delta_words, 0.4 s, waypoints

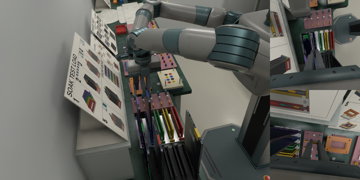R -75 741 886, -8 100 -1, -14 0 99, 20. L -19 628 700, 0 100 0, 99 0 14, 7. Camera 893, -7 65 75, 99 11 0

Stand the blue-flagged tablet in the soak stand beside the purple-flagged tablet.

R away 1 tipaway 0 close 19 L down 32 cw 1 close 7
